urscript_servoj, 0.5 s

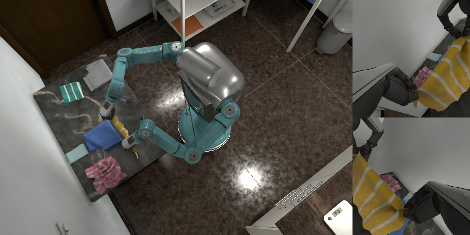R joints 97 36 -63 95 59 -85 43, 629 -160 1021, 6 2 -100, 98 17 6, 0, tips 15 36 124, 21 51 126, 4 50 125. L joints 87 12 -47 89 38 -99 40, 627 56 1022, 7 -1 -100, -98 18 -7, 0, tips 15 -37 124, 21 -50 125, 4 -49 124. Torso joints 209. Base. Camera 620 533 2409, -19 -31 -93, -81 59 -3
servoj([1.6980, 0.6219, -1.0956, 1.6613, 1.0238, -1.4895, 0.7556]) # right
rq_move(255) # right
set_thumb([0.015, 0.036, 0.124]) # right
set_index([0.021, 0.051, 0.126]) # right
set_middle([0.004, 0.050, 0.125]) # right
servoj([1.5262, 0.2077, -0.8219, 1.5489, 0.6552, -1.7337, 0.7004]) # left
rq_move(255) # left
set_thumb([0.015, -0.037, 0.124]) # left
set_index([0.021, -0.050, 0.125]) # left
set_middle([0.004, -0.049, 0.124]) # left
set_torso([0.209])
set_base([0.000, 0.000, 0.0000])

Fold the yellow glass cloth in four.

set_thumb([0.016, 0.047, 0.121]) # right
set_index([0.020, 0.043, 0.122]) # right
set_middle([0.004, 0.047, 0.123]) # right
set_thumb([0.016, -0.048, 0.121]) # left
set_index([0.020, -0.042, 0.122]) # left
set_middle([0.004, -0.047, 0.123]) # left
